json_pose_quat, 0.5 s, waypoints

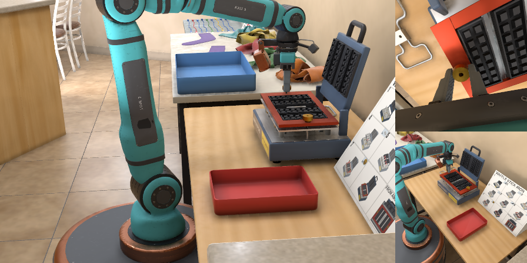R 401 331 146, 0 0 -100, 22 -98 0, 27. Camera 764 -1367 639, -35 87 -35, 93 36 -3
{"arm": {"position": [0.401, 0.331, 0.146], "rotation": [0.001, 0.994, 0.110, -0.001], "gripper": 0.027}}

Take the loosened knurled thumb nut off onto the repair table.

{"arm": {"position": [0.375, 0.276, 0.175], "rotation": [0.000, 0.999, 0.048, -0.001], "gripper": 0.000}}
